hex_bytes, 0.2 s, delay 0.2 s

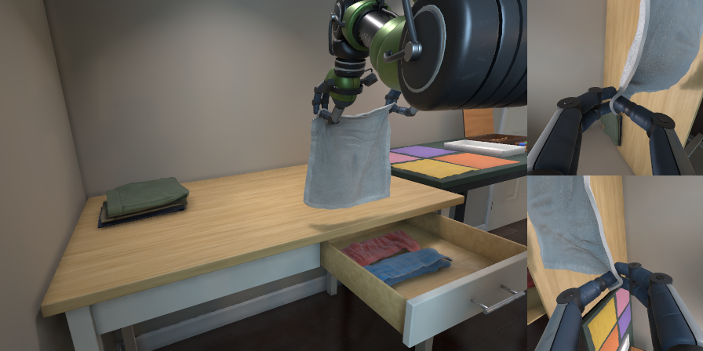R 355 45 834, -44 52 73, -20 -85 49, 0, tips 0 -5 142, 12 6 144, -12 7 145. L 143 46 748, -21 53 82, 20 85 -49, 0, tips 0 5 141, 12 -7 144, -12 -7 144. Base. Camera 1184, -1 26 97, 100 5 0

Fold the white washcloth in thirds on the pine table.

8017F37EB800800800FFF8008008008008008008008008008018097F0800800800FFF800800800800800800800800800800800800
